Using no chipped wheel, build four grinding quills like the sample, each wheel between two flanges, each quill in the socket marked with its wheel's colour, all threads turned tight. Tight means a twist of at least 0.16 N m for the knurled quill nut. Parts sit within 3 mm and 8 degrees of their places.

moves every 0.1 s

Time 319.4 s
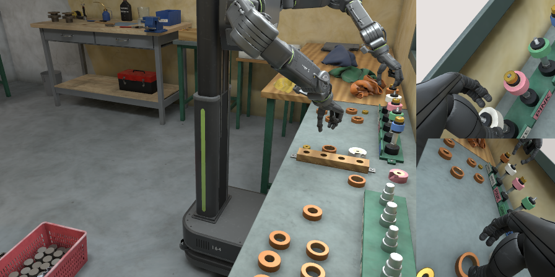C525 R596611523500600499584500555039t512513605i520565606m505565605r492534555l482532550e526526476 L672589583500600500422500562039t513486604i521435606m505435605r492466555l482467549e639513665

R458526508500483500500e483510502 L499504523500473500500
R473517506500488500500 L499506523500473500500
R485509504 L499509523500473500500
L499513523500473500500
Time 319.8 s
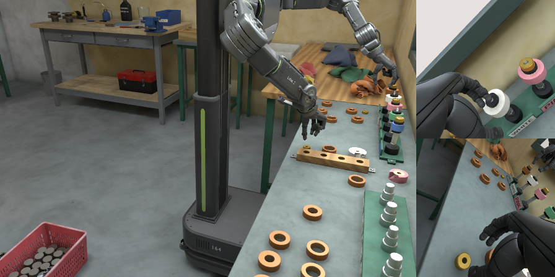C525 R585618525500600500574500567039t512513605i520565606m505565605r492534555l482532550e521528476 L672591590500600500407500537039t513486604i521435606m505435605r492466556l483468550e638515667

L499515523500474500500e501509498
L498519523500474500500
L498522523501474500500
L498525523501473500500
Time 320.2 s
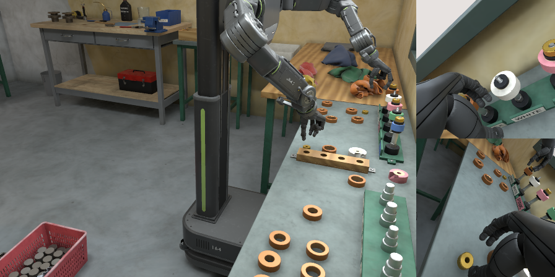C525 R585618525500600499573500568039t512513605i520565606m505565605r492534555l482532550e521528476 L671596597500600499400500509039t513486604i521435606m505435605r492466556l483468550e638519667

L499528523501473500500
L499529522500473500500
L499530523500474499500
L498531523500474500500e500516489
